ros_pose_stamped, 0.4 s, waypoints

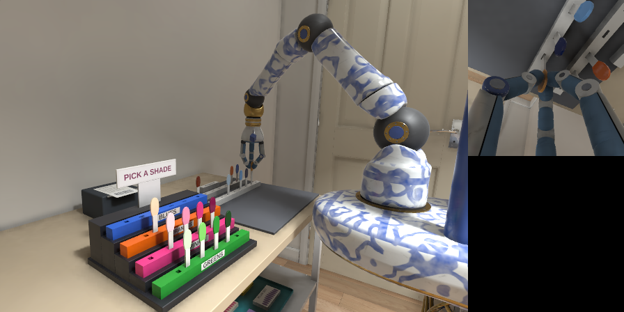R 542 -160 102, 1 0 -100, 100 1 1, 0, tips 0 -11 146, 5 3 146, -6 3 146. Base. Camera 28 758 325, 53 -83 -18, -84 -55 3
pose: {position: {x: 0.5423, y: -0.1596, z: 0.1016}, orientation: {x: 0.704, y: 0.710, z: 0.004, w: 0.004}}
gripper: {position: 0.0004}
thumb: {thumb_x: 0.0000, thumb_y: -0.0113, thumb_z: 0.1462}
index: {index_x: 0.0054, index_y: 0.0031, index_z: 0.1461}
middle: {middle_x: -0.0063, middle_y: 0.0033, middle_z: 0.1464}
base: {forward: 0.0000, left: 0.0000, turn_left: 0.000}

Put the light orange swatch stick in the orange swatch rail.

pose: {position: {x: 0.5370, y: -0.1349, z: 0.1787}, orientation: {x: 0.705, y: 0.709, z: 0.004, w: 0.004}}
gripper: {position: 0.0149}
thumb: {thumb_x: 0.0000, thumb_y: 0.0073, thumb_z: 0.1353}
index: {index_x: -0.0180, index_y: -0.0103, index_z: 0.1281}
middle: {middle_x: 0.0166, middle_y: -0.0094, middle_z: 0.1286}
base: {forward: -0.0009, left: 0.0001, turn_left: 0.000}
